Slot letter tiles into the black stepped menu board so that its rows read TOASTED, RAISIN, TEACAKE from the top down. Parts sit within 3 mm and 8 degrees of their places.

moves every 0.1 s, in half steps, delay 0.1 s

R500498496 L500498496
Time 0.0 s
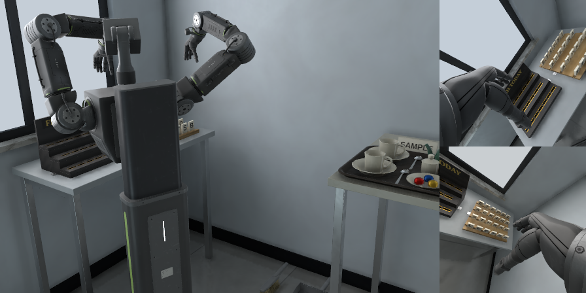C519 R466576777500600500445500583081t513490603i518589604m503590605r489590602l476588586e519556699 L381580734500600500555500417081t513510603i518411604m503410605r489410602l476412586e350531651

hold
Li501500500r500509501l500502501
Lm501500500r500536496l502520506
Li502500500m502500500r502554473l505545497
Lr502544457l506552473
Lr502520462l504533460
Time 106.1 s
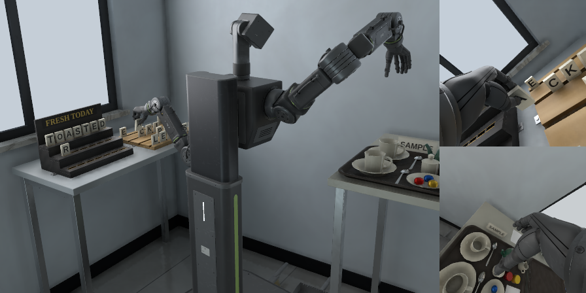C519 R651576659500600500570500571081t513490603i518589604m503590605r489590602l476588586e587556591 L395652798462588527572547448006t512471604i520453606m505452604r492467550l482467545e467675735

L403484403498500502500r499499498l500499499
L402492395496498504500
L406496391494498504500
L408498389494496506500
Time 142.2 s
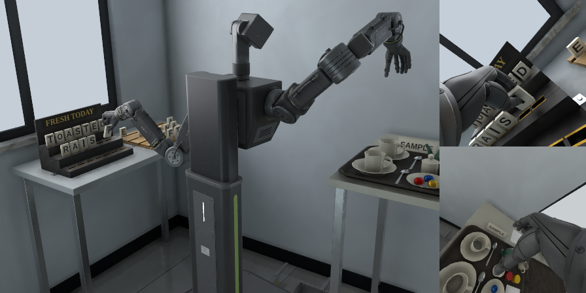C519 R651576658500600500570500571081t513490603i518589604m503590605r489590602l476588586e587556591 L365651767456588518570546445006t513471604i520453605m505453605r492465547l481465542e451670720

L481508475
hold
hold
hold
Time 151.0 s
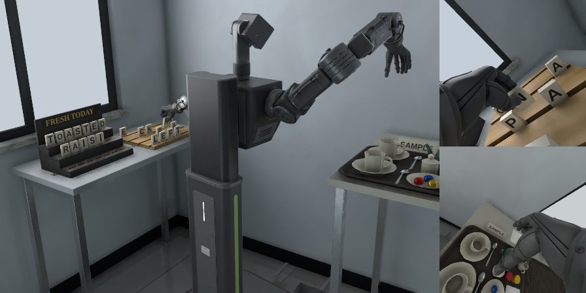C519 R651576659500600500570500571081t513490603i518589604m503590605r489590602l476588586e587556591 L425659837462588528572547448006t513471604i520452605m505453605r492466551l483467546e485670755

L419458411e498496508
L407480397498498502500
L400490389496498504500r500499498l500499499
L398492387494498506500
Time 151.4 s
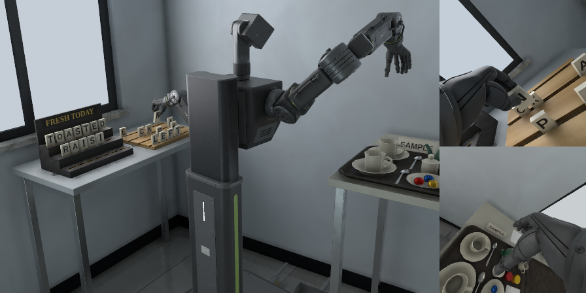C519 R651576659500600500570500571081t513490603i518589604m503590605r489590602l476588586e587556591 L414651825462588528572547448006t513471604i520452605m505453605r492466550l482467545e485669757

L398494387492496506500
L398494389490496506500
L398494389490496506500r499499499l500499499
L400496389490496506500
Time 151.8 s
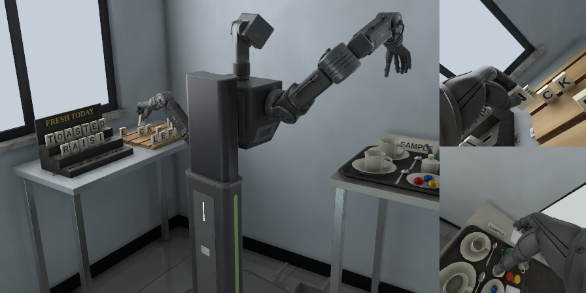C519 R651576659500600500570500571081t513490603i518589604m503590605r489590602l476588586e587556591 L397650807459588524571547447006t513471604i520452605m505453605r492465548l482466544e475672751

L402498387492496506500e430504438
L404504385494498506500e429504424
L410508385496498504500e437502420
L418514395
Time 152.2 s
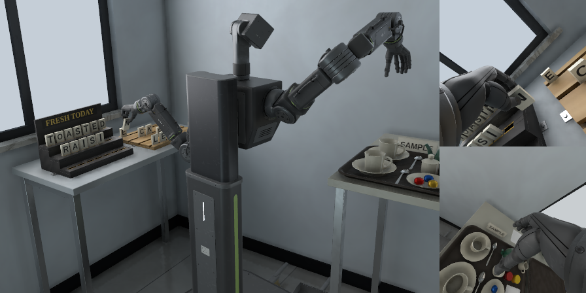C519 R651576659500600500570500571081t513490603i518589604m503590605r489590602l476588586e587556591 L382650790456588519570547446006t513471604i520452605m505453605r491464547l482465543e463672742

L431518410498498502500
L450518432
L466514453
L481508473
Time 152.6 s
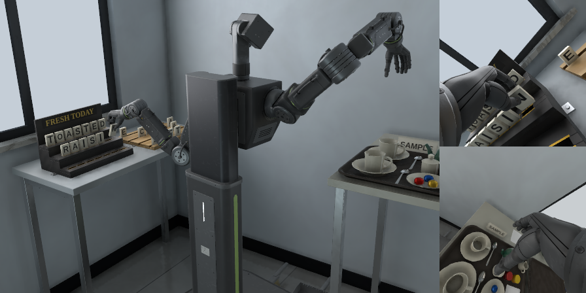C519 R651576658500600500570500571081t513490603i518589604m503590605r489590602l476588586e587556591 L370652775455588518570547446006t513471604i520452605m505453605r491464547l482465543e457672731

hold
L496502496
hold
hold
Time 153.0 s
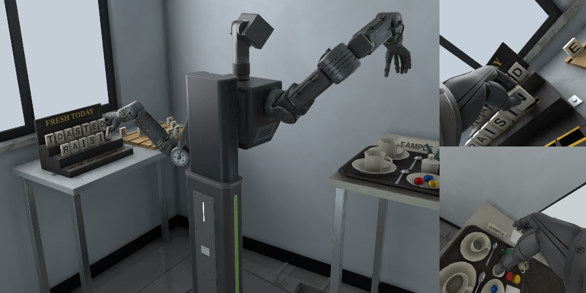C519 R651576658500600500570500571081t513490603i518589604m503590605r489590602l476588586e587556591 L368653771455588518570547446006t513471604i520452605m505453605r491464547l482465543e456672729

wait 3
L502500502
hold
L502500502
hold
hold
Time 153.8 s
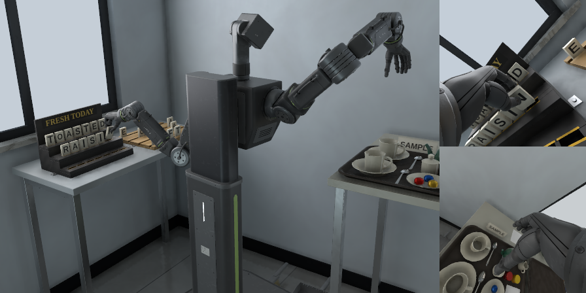C519 R651576658500600500570500571081t513490603i518589604m503590605r489590602l476588586e587556591 L368653771455587518570547446006t513471604i520452605m505453605r491464547l482465543e456672729

L490502504500504498500
L482502509502508496500t500485494m500506497
L484504509
L494508504
L504510502
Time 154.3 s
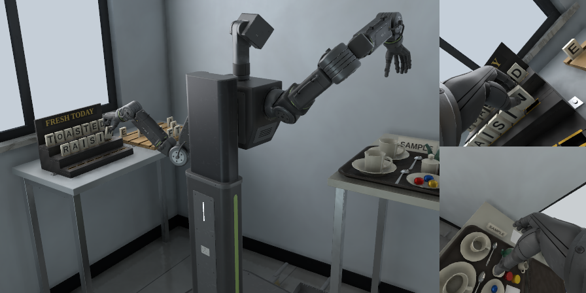C519 R651576658500600500570500571081t513490603i518589604m503590605r489590602l476588586e587556591 L366654772456588519569546445006t512471604i520452605m506452605r491464547l482465543e454672729

L508512502
L510512502
L508512502
L500512500504502496500
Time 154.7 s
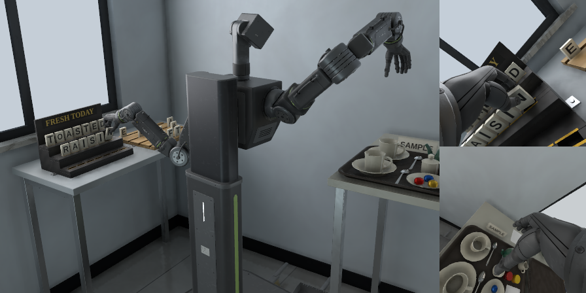C519 R651576658500600500570500571081t513490603i518589604m503590605r489590602l476588586e587556591 L367655773457588520569546444006t512470604i520452605m506452605r491464547l482465543e455672729

L490514500508504490500
L482518499512506486500
L478516499513506484500
L484510501510504488500
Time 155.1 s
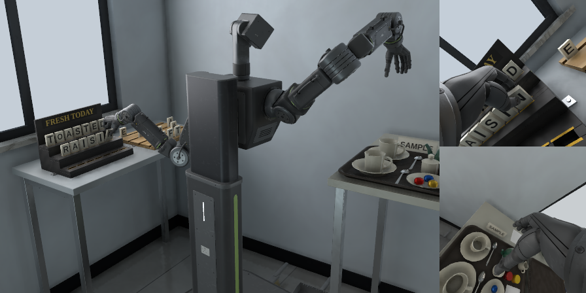C519 R651576658500600500570500571081t513490603i518589604m503590605r489590602l476588586e587556591 L366658773461589524570545444006t512470604i520452605m506452605r491464547l482465543e455672728

Lt502486495i499507497m499507497
hold
hold
hold
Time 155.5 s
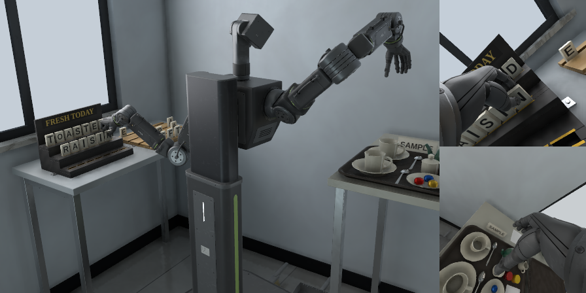C519 R651576658500600500570500571081t513490603i518589604m503590605r489590602l476588586e587556591 L364659773467590528571544445006t512470604i521451605m506452605r491464547l482465543e453671729

Lt501493498i499504499m499504499
Lt499500500i499500500m500501500
Lt500501500i500499500m500499500
Lt500501500i500499500m500498500
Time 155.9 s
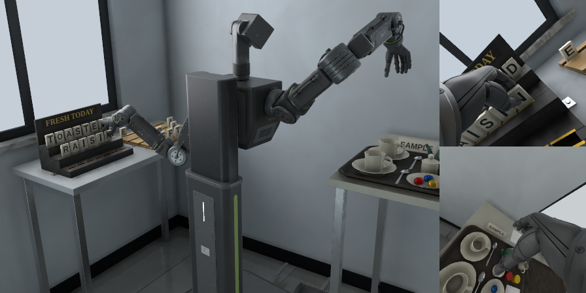C519 R651576658500600500570500571081t513490603i518589604m503590605r489590602l476588586e587556591 L364659773466590528571544445008t512471604i520450605m505451606r491464547l482465543e453671729

L500498500t500502500i500498500m500498500
L500496500t500503500i500497500m500497500
L502488504t500506500i500495500m500495500r500500501l500500501
L508478512t500504500r500501505l500502505e492496494
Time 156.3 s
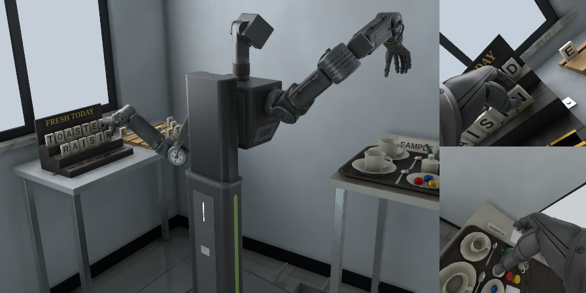C519 R651576658500600500570500571081t513490603i518589604m503590605r489590602l476588586e587556591 L364659773466590528571544445014t512474604i520448605m506448606r491464547l482465543e453671729

L521466529m500497500l500501504e490496494
L538462549r500501503l500501502e496496506
L558478570r500500502l501501502e517504523
L575496586l501501502
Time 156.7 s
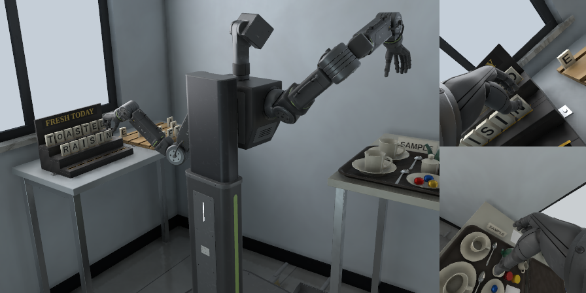C519 R651576658500600500570500571081t513490603i518589604m503590605r489590602l476588586e587556591 L368654778466590528571544445020t512477604i520444605m506444606r491466552l481467547e451670728

L593512591502498500500r500500502l501501502
L603516589r500500502
L613516582502498502500l500500501e596520547
L619512574e606518547
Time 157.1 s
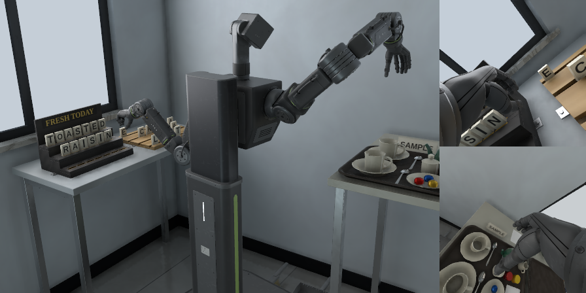C519 R651576659500600500570500571081t513490603i518589604m503590605r489590602l476588586e587556591 L382655792466590528572544446021t512477604i520444605m506444606r491466554l482468549e460673734

L624510570500498504500r500500501e611514540
L626510566500498504500e611508530
L626508566e609502522
L626508564502498502500e609496518
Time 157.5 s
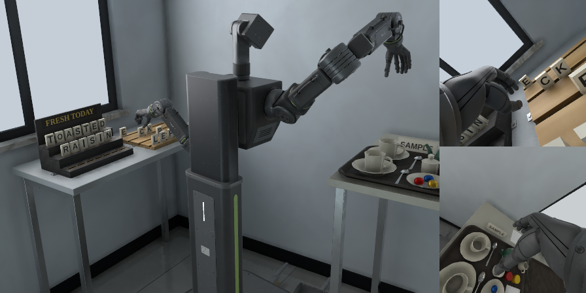C519 R651576659500600500570500571081t513490603i518589604m503590605r489590602l476588586e587556591 L399657802463589527571546447021t512477604i520444605m506444606r491466555l482468550e477675741

L626508564502498502500e609490514
L626510564e594490507
L622512568e568492496
L614518570e532500487
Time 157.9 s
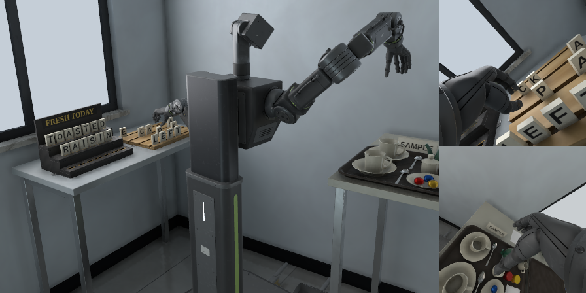C519 R651576659500600500570500571081t513490603i518589604m503590605r489590602l476588586e587556591 L422659813462588527572547448021t512477604i520444605m506444606r491466555l482468550e494674743

L596522567e508502488
L578526559e506500496
L554524546
L535518533
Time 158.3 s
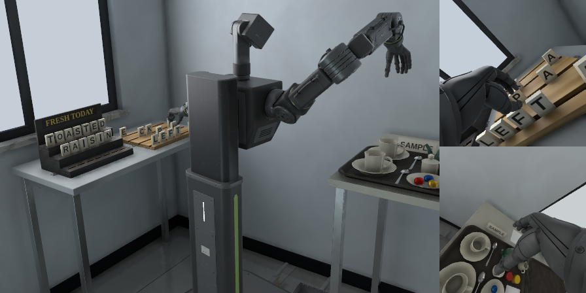C519 R651576659500600500570500571081t513490603i518589604m503590605r489590602l476588586e587556591 L437662823461588527572547448021t512477604i520444605m506444606r491466555l482468550e498674742

L519512519
L506506510
hold
hold
